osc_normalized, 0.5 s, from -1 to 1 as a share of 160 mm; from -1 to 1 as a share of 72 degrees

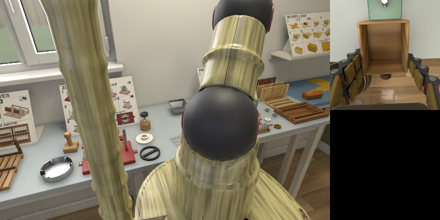R 560 -388 78, -1 1 -100, 9 -100 -1, 72. Base. Camera -240 148 690, 86 -17 -48, -22 -98 -4

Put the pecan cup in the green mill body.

[0.262, 0.023, -0.075, 0.000, 0.000, 0.000, 0.05, 0.000, 0.000, 0.000]
